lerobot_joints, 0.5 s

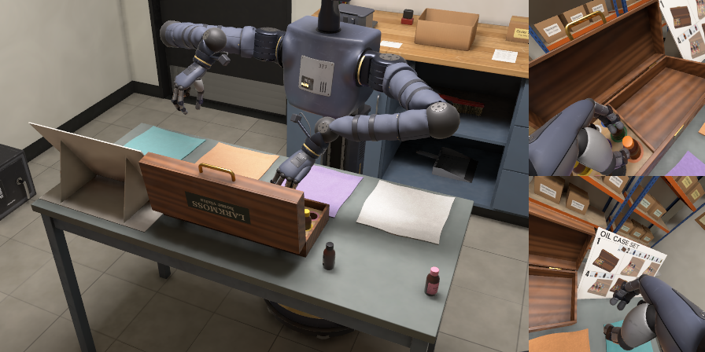R joints 100 62 -78 132 -110 104 -92, 451 -256 1082, 0 0 -100, 91 -42 0, 30, tips 15 24 125, 24 70 126, 6 70 126, -10 40 66, -22 39 59. L joints 93 53 -109 130 43 -51 92, 458 95 920, -5 -30 -95, -98 17 0, 31, tips 15 -24 124, 24 -70 126, 7 -70 125, -10 -40 66, -22 -39 59. Torso joints 675. Base. Camera 1613 859 1885, -67 -49 -56, -58 82 -1
{"right_j1.pos": 99.6, "right_j2.pos": 62.0, "right_j3.pos": -78.0, "right_j4.pos": 131.8, "right_j5.pos": -110.4, "right_j6.pos": 103.8, "right_j7.pos": -91.8, "right_grip.pos": 31, "right_thumb_x.pos": 15.1, "right_thumb_y.pos": 24.4, "right_thumb_z.pos": 124.6, "right_index_x.pos": 24.2, "right_index_y.pos": 69.5, "right_index_z.pos": 125.6, "right_middle_x.pos": 5.9, "right_middle_y.pos": 69.6, "right_middle_z.pos": 125.6, "right_ring_x.pos": -10.0, "right_ring_y.pos": 40.1, "right_ring_z.pos": 66.1, "right_little_x.pos": -21.7, "right_little_y.pos": 39.5, "right_little_z.pos": 59.0, "left_j1.pos": 93.1, "left_j2.pos": 52.6, "left_j3.pos": -109.4, "left_j4.pos": 129.8, "left_j5.pos": 43.3, "left_j6.pos": -51.3, "left_j7.pos": 91.5, "left_grip.pos": 32, "left_thumb_x.pos": 14.5, "left_thumb_y.pos": -24.2, "left_thumb_z.pos": 124.4, "left_index_x.pos": 23.8, "left_index_y.pos": -69.7, "left_index_z.pos": 125.5, "left_middle_x.pos": 6.5, "left_middle_y.pos": -70.2, "left_middle_z.pos": 125.3, "left_ring_x.pos": -10.0, "left_ring_y.pos": -40.0, "left_ring_z.pos": 65.9, "left_little_x.pos": -21.7, "left_little_y.pos": -38.9, "left_little_z.pos": 59.4, "t1.pos": 674.6, "forward.pos": 0.0, "left.pos": 0.0, "turn_left.pos": 0.0}

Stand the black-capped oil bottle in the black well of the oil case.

{"right_j1.pos": 99.5, "right_j2.pos": 62.0, "right_j3.pos": -78.0, "right_j4.pos": 131.8, "right_j5.pos": -110.5, "right_j6.pos": 103.8, "right_j7.pos": -91.8, "right_grip.pos": 32, "right_thumb_x.pos": 15.3, "right_thumb_y.pos": 24.3, "right_thumb_z.pos": 124.6, "right_index_x.pos": 24.2, "right_index_y.pos": 69.6, "right_index_z.pos": 125.6, "right_middle_x.pos": 5.9, "right_middle_y.pos": 69.7, "right_middle_z.pos": 125.6, "right_ring_x.pos": -10.0, "right_ring_y.pos": 40.1, "right_ring_z.pos": 66.3, "right_little_x.pos": -21.5, "right_little_y.pos": 39.5, "right_little_z.pos": 59.0, "left_j1.pos": 101.0, "left_j2.pos": 62.7, "left_j3.pos": -109.2, "left_j4.pos": 131.3, "left_j5.pos": 54.4, "left_j6.pos": -55.7, "left_j7.pos": 80.5, "left_grip.pos": 39, "left_thumb_x.pos": 14.5, "left_thumb_y.pos": -20.7, "left_thumb_z.pos": 124.4, "left_index_x.pos": 23.8, "left_index_y.pos": -73.0, "left_index_z.pos": 125.5, "left_middle_x.pos": 6.8, "left_middle_y.pos": -73.1, "left_middle_z.pos": 125.5, "left_ring_x.pos": -10.1, "left_ring_y.pos": -40.0, "left_ring_z.pos": 66.5, "left_little_x.pos": -21.4, "left_little_y.pos": -38.9, "left_little_z.pos": 59.5, "t1.pos": 674.9, "forward.pos": 0.0, "left.pos": 0.0, "turn_left.pos": 0.0}
